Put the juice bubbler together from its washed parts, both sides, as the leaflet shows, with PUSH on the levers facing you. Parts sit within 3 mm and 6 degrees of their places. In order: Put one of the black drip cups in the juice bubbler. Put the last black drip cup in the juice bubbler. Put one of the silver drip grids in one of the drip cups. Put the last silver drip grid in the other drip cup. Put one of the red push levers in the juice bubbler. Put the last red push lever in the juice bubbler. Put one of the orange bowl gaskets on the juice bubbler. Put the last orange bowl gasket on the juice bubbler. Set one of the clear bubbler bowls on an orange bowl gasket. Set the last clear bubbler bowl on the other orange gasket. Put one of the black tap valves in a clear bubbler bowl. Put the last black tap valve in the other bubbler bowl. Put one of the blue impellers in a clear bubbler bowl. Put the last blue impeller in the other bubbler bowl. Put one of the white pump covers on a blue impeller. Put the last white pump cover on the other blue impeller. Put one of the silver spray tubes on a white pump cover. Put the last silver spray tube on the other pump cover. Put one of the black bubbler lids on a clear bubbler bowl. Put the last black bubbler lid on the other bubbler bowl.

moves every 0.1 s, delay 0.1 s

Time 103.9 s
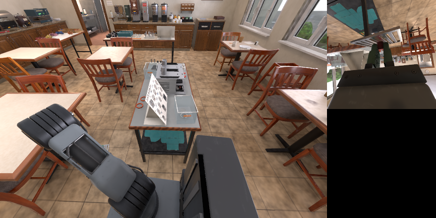C542 R398679352508577564401501512013e425563303 E417543

B476499519
B481499515
R500500501 B486500509
B491500505
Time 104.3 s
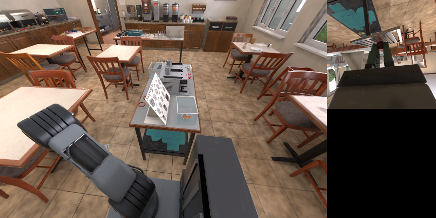C542 R398679352508576564401501512013e424563304 E417543

hold
hold
hold
hold
